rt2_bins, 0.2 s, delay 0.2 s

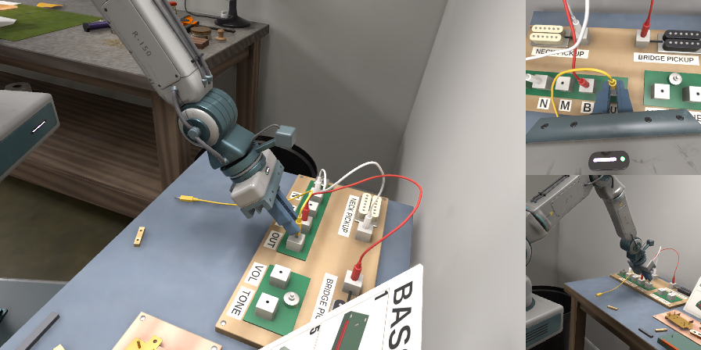R 725 -123 66, 63 -12 -76, -18 -98 0, 10. Camera 660 -571 474, 2 82 -57, 100 3 7

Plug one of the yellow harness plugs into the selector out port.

0 128 128 126 128 128 128 255
